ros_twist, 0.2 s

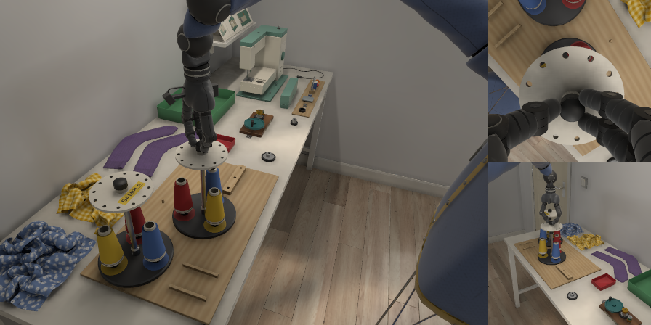R 734 131 1028, 0 -2 -100, 90 -44 1, 19, tips 0 -21 176, 15 20 178, -15 21 178. Base. Camera 223 684 1503, 45 -67 -58, -81 -58 4

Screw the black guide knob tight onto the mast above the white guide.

twist: {linear: {x: 0.000, y: 0.000, z: 0.000}, angular: {x: 0.00, y: 0.00, z: -0.26}}
gripper: {position: 0.004}
thumb: {thumb_x: 0.000, thumb_y: 0.006, thumb_z: -0.003}
index: {index_x: 0.000, index_y: -0.005, index_z: -0.002}
middle: {middle_x: 0.000, middle_y: 0.000, middle_z: 0.000}
cmd_vel: {linear: {x: 0.000, y: 0.000}, angular: {z: 0.00}}
